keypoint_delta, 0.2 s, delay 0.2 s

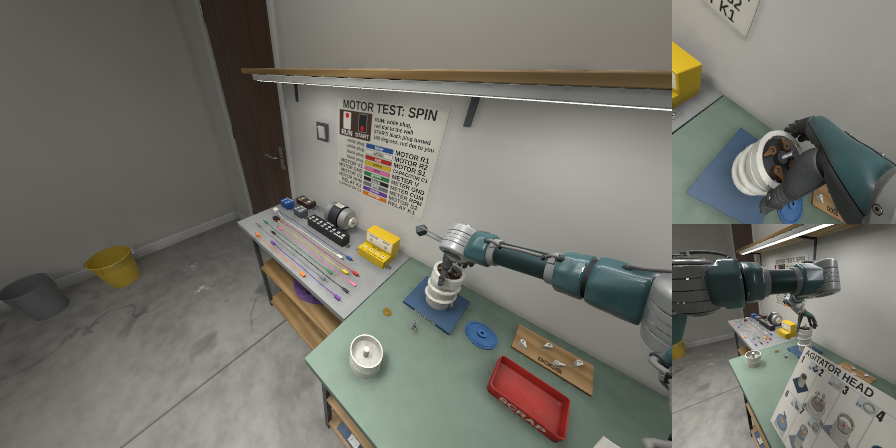R 358 537 496, 1 100 0, 70 -1 71, 96, tips 15 -12 123, 21 106 124, 4 106 125, -13 107 122, -28 105 102. Base. Head 0 35. Camera 708, 0 58 82, 100 0 0

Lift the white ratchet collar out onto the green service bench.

R500501500510499510492499492t500513501i500487501m500490500r500491500l500494503 B500500500
